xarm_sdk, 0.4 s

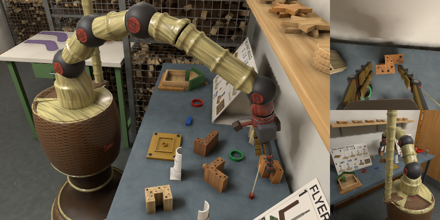R 855 133 65, 21 14 -97, 57 -83 0, 73. Base. Camera 947 -588 701, -48 68 -56, 82 58 -1
arm.set_servo_cartesian([855.2, 132.6, 65.1, -179.8, -14.5, 34.4])
arm.set_gripper_position(471)
base.move(0.0, 0.0, 0.0)

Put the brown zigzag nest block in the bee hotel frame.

arm.set_servo_cartesian([855.4, 132.6, 64.9, -180.0, -14.8, 34.4])
arm.set_gripper_position(185)
base.move(0.1, 0.3, 0.0)
